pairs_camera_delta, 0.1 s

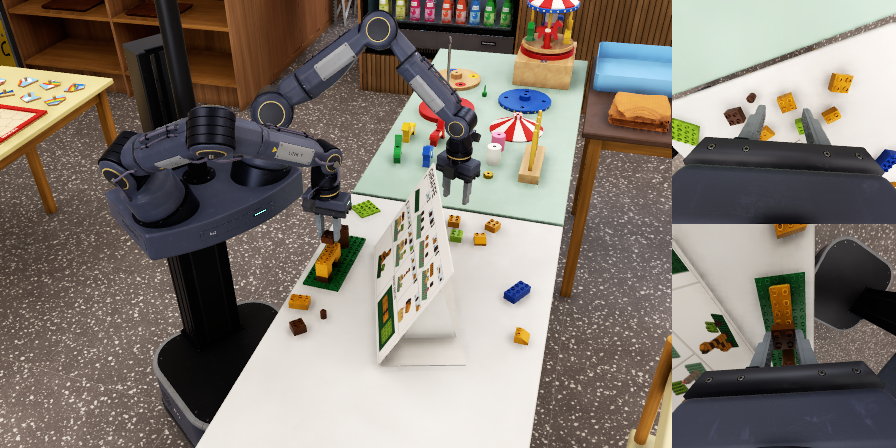R -17 25 1694, 5 81 58, -93 -18 33, 31. L 330 -77 1854, 5 81 58, 73 37 -57, 52. Base. Camera 1118, -5 -81 -58

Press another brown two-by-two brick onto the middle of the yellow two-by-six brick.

R: position x=-6 y=+21 z=-4 rotation rx=-0.4 ry=-0.9 rz=-0.6 grip=-10 | L: position x=+0 y=+0 z=+0
